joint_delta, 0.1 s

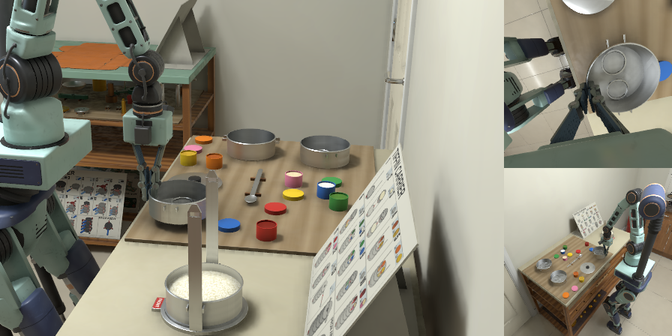R joints 27 12 22 145 -11 25 -86, 304 -27 922, -1 0 -100, 100 1 -1, 4. Torso joints 388. Base. Camera 748 -1457 1552, -14 92 -36, 99 16 2

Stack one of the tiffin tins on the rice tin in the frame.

R547420528480577591412496 B500500500
